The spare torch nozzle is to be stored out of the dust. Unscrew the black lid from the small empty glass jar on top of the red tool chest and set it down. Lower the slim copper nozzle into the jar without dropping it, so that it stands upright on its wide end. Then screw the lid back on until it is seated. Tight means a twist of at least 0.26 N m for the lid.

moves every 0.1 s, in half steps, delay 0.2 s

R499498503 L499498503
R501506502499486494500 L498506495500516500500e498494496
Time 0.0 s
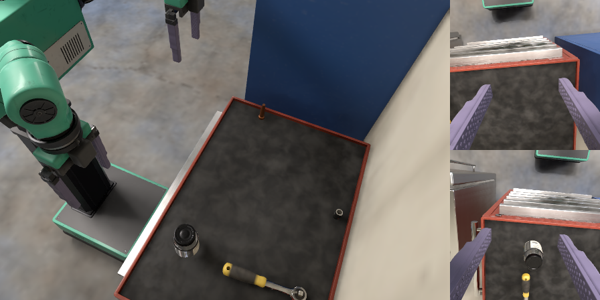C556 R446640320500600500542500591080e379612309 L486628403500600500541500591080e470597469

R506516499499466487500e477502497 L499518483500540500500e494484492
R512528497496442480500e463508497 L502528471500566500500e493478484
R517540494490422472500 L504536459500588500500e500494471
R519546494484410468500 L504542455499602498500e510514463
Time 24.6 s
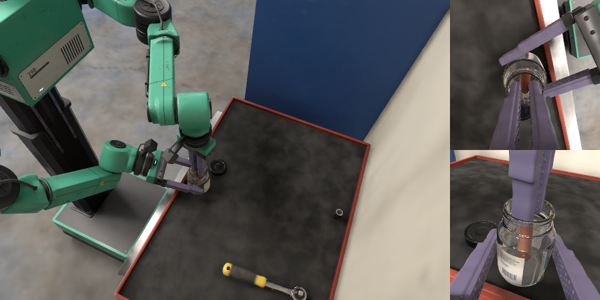C556 R496698355594531488487501401059e397642317 L493686355500600500417500556009e464625425

L497498503
hold
L497508503
L497516503
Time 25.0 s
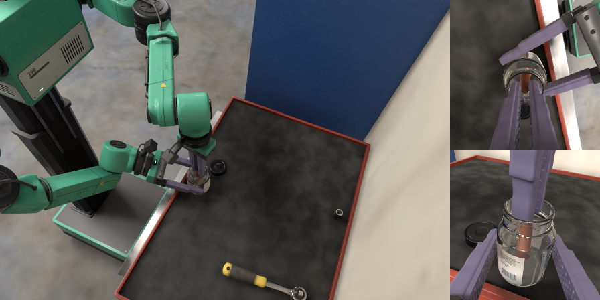C556 R496698355594531488487501401059e397642317 L493686355500600501417500556009e464625424

L497518503
L497516503
L497512503
L497508503497500499515
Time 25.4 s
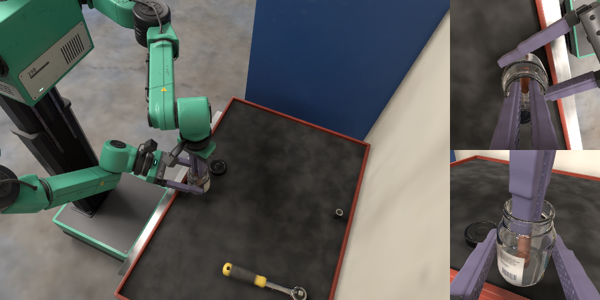C556 R496698355594531488487501401059e397642317 L493690355500600501417500556009e463627424

L499504503497500499503
L500502504500500500500
hold
hold
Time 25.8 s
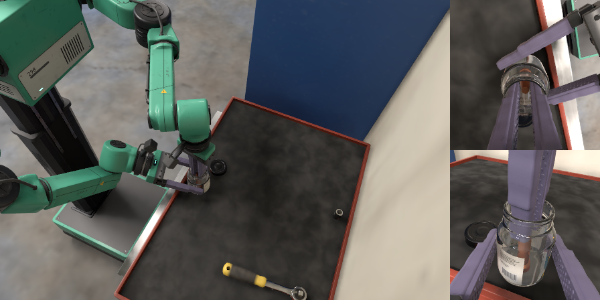C556 R496698355594531488487500401059e397642317 L493692355500600500417500556012e463628424

hold
hold
L497482503
L497464503e502478499
L497450503
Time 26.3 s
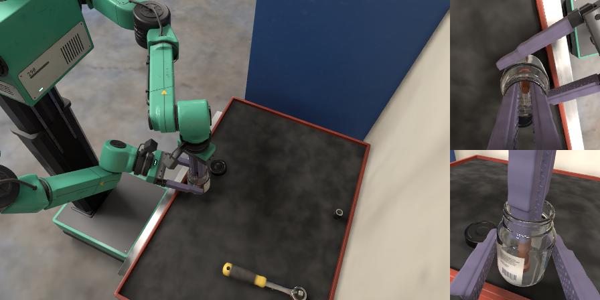C556 R496698355594531488487500401059e397642317 L493691355500600501417500556012e463627424

L501450508500500500540
L519456527500500500540
L539470548500500500540
L553498566500500500527
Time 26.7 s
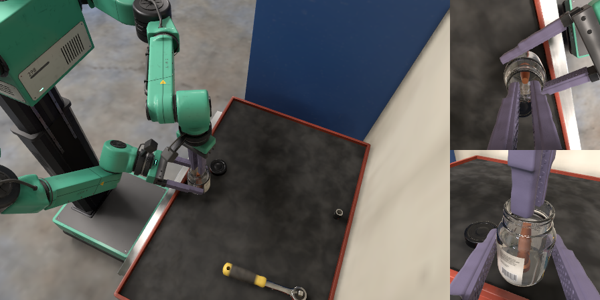C556 R496698355594531488487501401059e397642317 L494682356500600500417500556023e465622426

L557526569
L539564548
L517588523e499536503
L501582506e494532492
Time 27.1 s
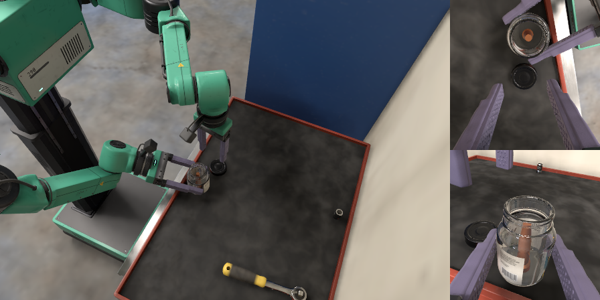C556 R496698355594531488487500401059e397642317 L505684368500600500417500556052e470625435

L496558502
L496528502
hold
L497500503
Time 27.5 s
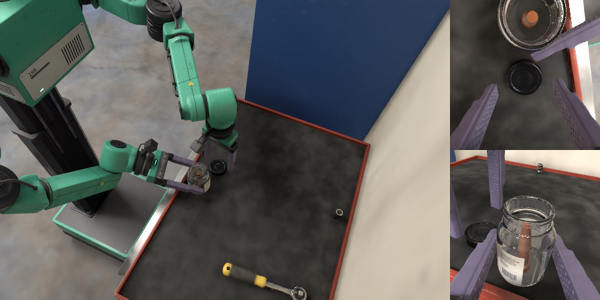C556 R496698355594531488487501401059e397642317 L506700369500600501417500556066e469631434

hold
hold
L496508502
L496518502
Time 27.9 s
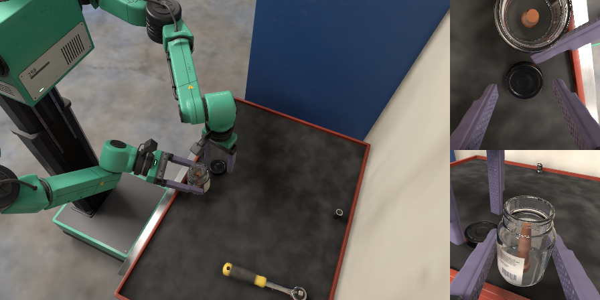C556 R496698355594531488487500401059e397642317 L506700369500600501417500556066e469631434

L496524502
L496522502498500501500
L496512502
hold
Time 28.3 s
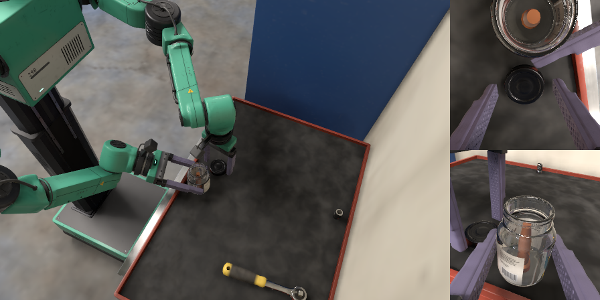C556 R496698355594531488487501401059e397642317 L506704369500600500417500556066e468633433

hold
L497498503500500500460
L499498503500500500460
L497498503500500500460
hold
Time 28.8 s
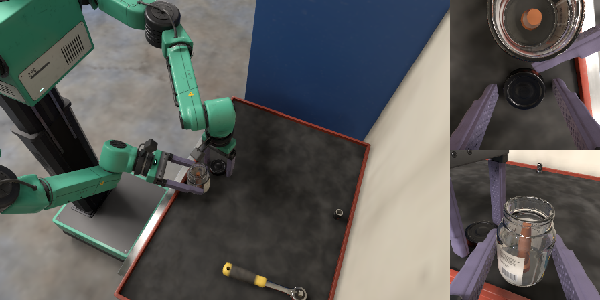C556 R496698355594531488487500401059e397642317 L506705369500600500417500556066e468633433

L497498503
L499498503500500500460
L496498502500500500490
L496498502500500500490
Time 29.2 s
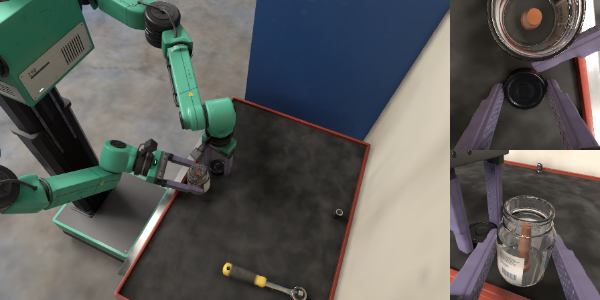C556 R496698355594531488487500401059e397642317 L506705369500600500417500556050e468633433

L497498503499500498490
hold
hold
hold
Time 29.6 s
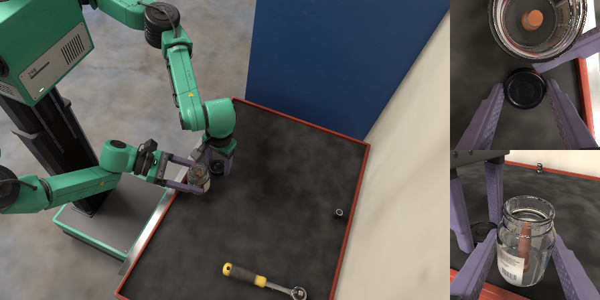C556 R496698355594531488487501401059e397642317 L506705369501600500417500556050e468634433

hold
hold
L497480503
L499456503
L499428503
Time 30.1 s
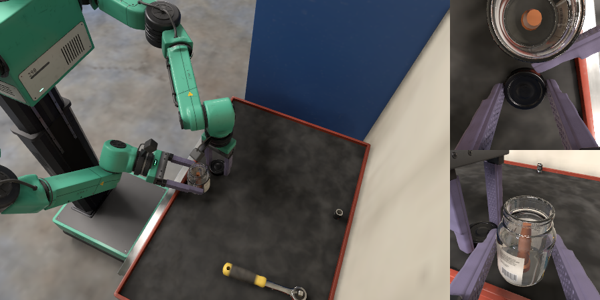C556 R496698355594531488487501401059e397642317 L506704369501600500417501556050e468633434

L496410502
L482408488501500502500e500452489
L467418471e489456474
L449446450
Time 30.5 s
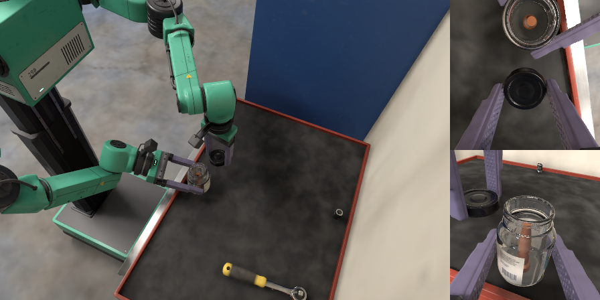C556 R496698355594531488487500401059e397642317 L505687368500600500417501556050e470625435

L440476439
L452502451
L470514472
L485512491
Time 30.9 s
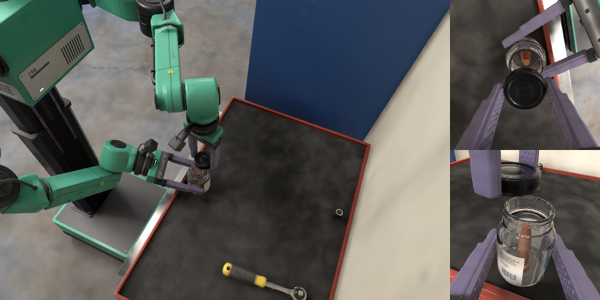C556 R496698355594531488487501401059e397642317 L494681357500600501417500556050e465622426

hold
L501500506
hold
hold
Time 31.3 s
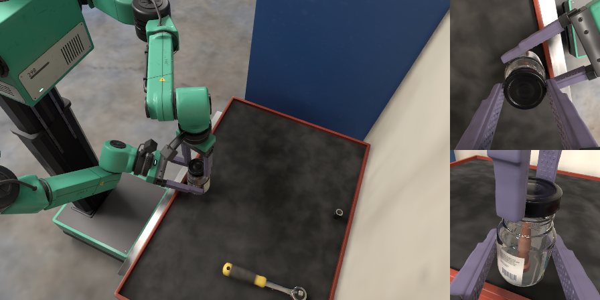C556 R496698355594531488487500401059e397642317 L493683355500600500417500556050e464623425

L497506503
L497514503
L497516503
L499514503
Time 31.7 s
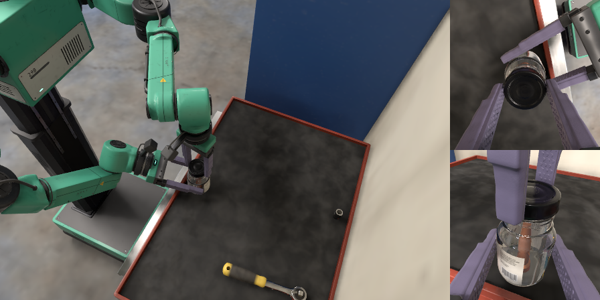C556 R496698355594531488487501401059e397642317 L493684355500600500417500556050e464624425

hold
hold
hold
L500504504500544500500
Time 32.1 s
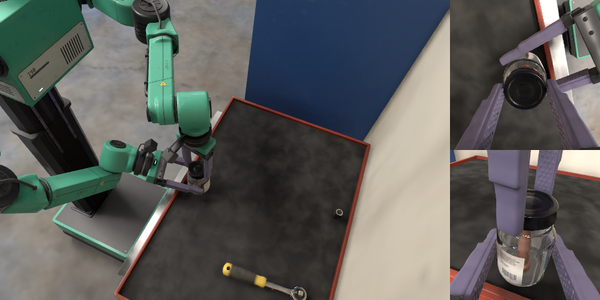C556 R496698355594531488487500401059e397642317 L493686355500600500417500556050e464625424

L500504504499588498500
L500504504499606498500e502496499
L500504504500608500500
L500504504500610500500
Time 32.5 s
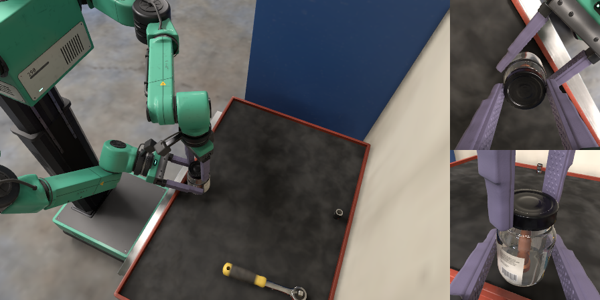C556 R496698355594531488487500401059e397642317 L493686355500600500455500589050e464624425

L499504503500610500500
L500504504499610498500
L500504504499610498500
L500504504500610500500e497498499
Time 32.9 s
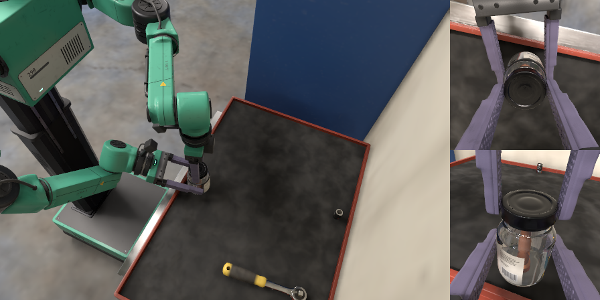C556 R496698355594531488487500401059e397642317 L493686355500600500532500595050e464625425

L500502504500608500500
L500502504500608500500
L500502504500610500500
L500502504500610500500
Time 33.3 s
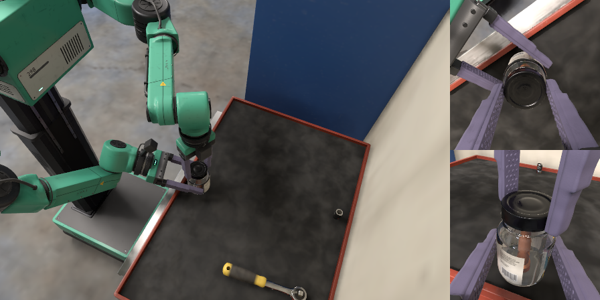C556 R496698355594531488487500401059e397642317 L493686355500600500590500544050e464624425

L500502504500610500500e497494499
L500502504500608500500
L500502504500608500500
L500502504500610500500
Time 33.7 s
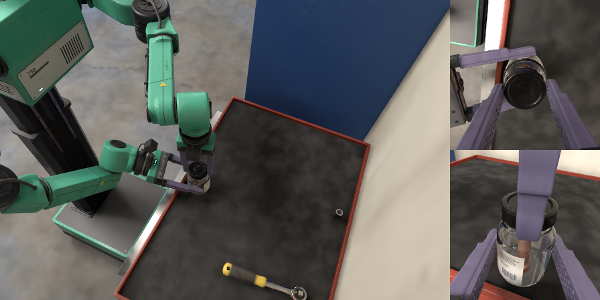C556 R496698355594532488487500401059e397642317 L493686355500600500594500466050e464624424

L500502504500610500500
L500500504499610498500
L500500504499610498500e502494499
L500500504500608500500
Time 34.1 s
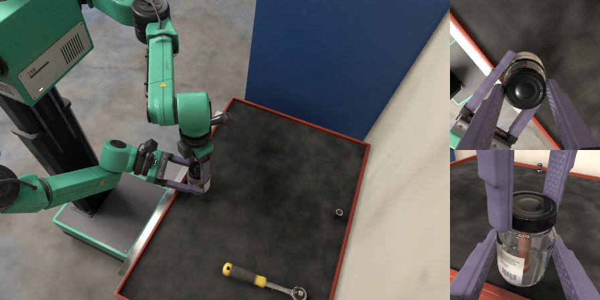C556 R496698355594531488487501401059e397642317 L493686355500600500541500409050e464625425

L500500504500608500500
L500500504500608500500
L500500504500600500500
L500500504500564500500
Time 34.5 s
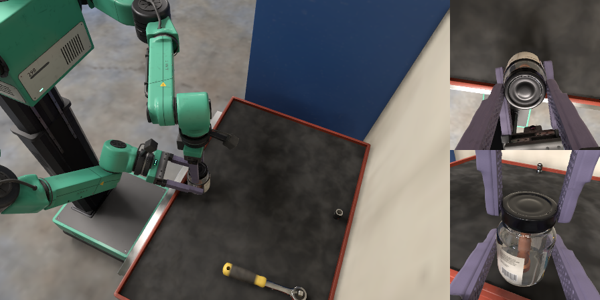C556 R496698355594532488487501401059e397642317 L493686355500600500464500407050e464624425

L500500504499526498500
L497498503499508498500
hold
L500498504500504500500
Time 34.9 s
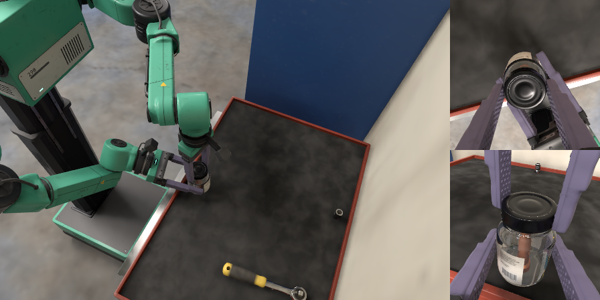C556 R496698355594531486485500401059e397642317 L493686355500600500440500420050e464624425

hold
hold
L499498503500504500520
hold
